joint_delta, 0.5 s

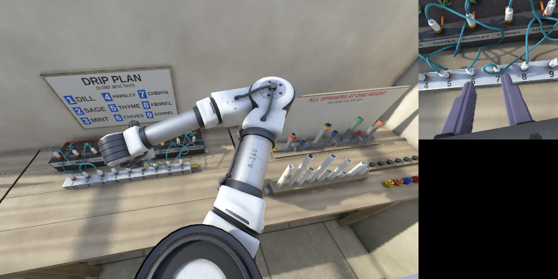R joints 40 109 -90 139 -112 79 -81, 636 176 198, 56 7 -83, 12 -99 0, 30. Torso joints 665. Base. Head -9 46. Camera 249 -13 657, 68 -11 -72, -15 -99 0

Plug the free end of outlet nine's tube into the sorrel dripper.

R361482567482617590545500 B500500500
